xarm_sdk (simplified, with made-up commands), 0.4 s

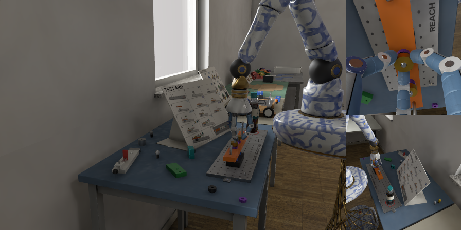R 344 175 105, 0 1 -100, -77 64 1, 22, tips 0 -18 147, 16 9 147, -17 10 147. Base. Camera 154 1238 445, 38 -89 -24, -92 -39 -2
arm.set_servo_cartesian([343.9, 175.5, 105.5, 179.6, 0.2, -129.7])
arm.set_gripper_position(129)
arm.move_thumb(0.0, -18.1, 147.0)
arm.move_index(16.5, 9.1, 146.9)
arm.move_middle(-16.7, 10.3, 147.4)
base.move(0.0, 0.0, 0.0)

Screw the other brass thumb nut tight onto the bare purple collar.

arm.set_servo_cartesian([342.9, 175.5, 105.6, 179.8, -0.3, -184.3])
arm.set_gripper_position(34)
arm.move_thumb(0.0, -3.6, 140.0)
arm.move_index(0.0, 0.2, 137.5)
arm.move_middle(1.0, -1.4, 136.8)
base.move(-0.2, 0.0, 0.0)
